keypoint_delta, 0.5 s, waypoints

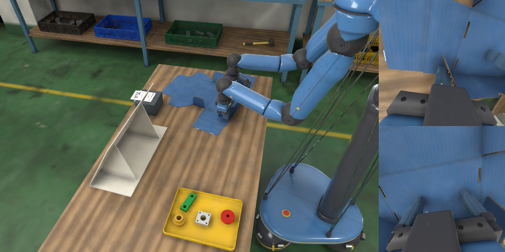R 179 1011 1309, -6 100 3, 47 0 88, 94. L 144 999 1124, 10 98 17, 46 -20 87, 0. Base. Camera 1027, -3 69 73, 100 4 0

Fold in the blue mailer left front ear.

R500511500497501497503501504 L494499512502499504498501496 B500500500
